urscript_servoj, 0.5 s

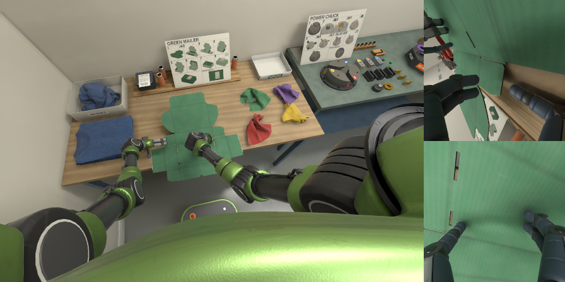R joints -31 11 60 -41 -74 -68, 498 -48 820, 12 8 -99, -43 90 2, 100, tips 0 -59 146, 12 58 147, -12 58 146. L joints 12 17 44 29 -38 -129, 588 179 830, 26 -79 -56, 44 61 -66, 46, tips 0 32 129, 12 -31 131, -12 -31 131. Torso joints 803. Base. Camera 87 -11 1787, 41 -9 -91, -21 -98 0
servoj([-0.5435, 0.1983, 1.0522, -0.7223, -1.2871, -1.1924]) # right
rq_move(53) # right
set_thumb([0.000, -0.059, 0.146]) # right
set_index([0.012, 0.058, 0.147]) # right
set_middle([-0.012, 0.058, 0.146]) # right
servoj([0.2118, 0.2995, 0.7690, 0.5135, -0.6696, -2.2512]) # left
rq_move(162) # left
set_thumb([0.000, 0.032, 0.129]) # left
set_index([0.012, -0.031, 0.131]) # left
set_middle([-0.012, -0.031, 0.131]) # left
set_torso([0.803])
set_base([0.000, 0.000, 0.0000])

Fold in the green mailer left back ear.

servoj([-0.5418, 0.2080, 1.0010, -0.7286, -1.2509, -1.1633]) # right
rq_move(51) # right
set_thumb([0.000, -0.060, 0.146]) # right
set_index([0.012, 0.056, 0.148]) # right
servoj([0.2099, 0.3185, 0.7356, 0.5199, -0.6573, -2.2588]) # left
set_torso([0.802])
set_base([0.000, 0.000, -0.0002])
